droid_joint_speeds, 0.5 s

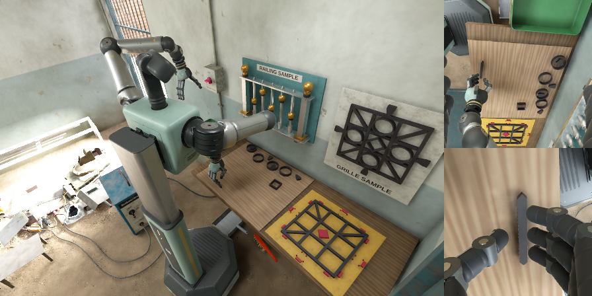R joints 78 13 -119 126 -71 -28 38, 262 -61 67, 0 0 -100, -96 29 0, 17, tips 0 -19 145, 23 17 146, 0 17 146, -23 17 147. L joints -17 135 40 119 -64 45 -33, 444 247 488, 5 -18 -98, 98 -17 8, 126, tips 0 76 145, 23 -74 147, 0 -74 147, -23 -74 147. Torso joints 840. Base. Camera -403 -732 1058, 57 53 -63, 61 -78 -10

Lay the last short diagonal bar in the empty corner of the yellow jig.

[-0.09, -0.11, 0.02, -0.17, 0.01, -0.01, 0.02, 0.86, 0.000, 0.000, 0.000, 0.000, 0.000, 0.000, 0.000, 0.000, 0.000, 0.000, 0.000, 0.000, 0.00, 0.00, 0.00, 0.00, 0.00, 0.00, 0.00, 0.00, 0.000, 0.000, 0.000, 0.000, 0.000, 0.000, 0.000, 0.000, 0.000, 0.000, 0.000, 0.000, 0.000, 0.000, 0.000, 0.000]
